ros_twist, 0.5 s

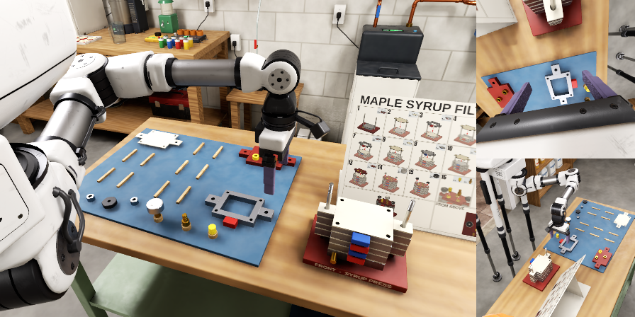R 653 -183 156, 1 0 -100, -100 -1 -1, 100. Base. Camera 130 -317 567, 76 32 -57, 37 -93 -3

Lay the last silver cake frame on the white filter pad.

twist: {linear: {x: 0.011, y: 0.106, z: -0.128}, angular: {x: 0.01, y: 0.00, z: 0.00}}
gripper: {position: 0.100}
cmd_vel: {linear: {x: 0.000, y: 0.000}, angular: {z: 0.000}}
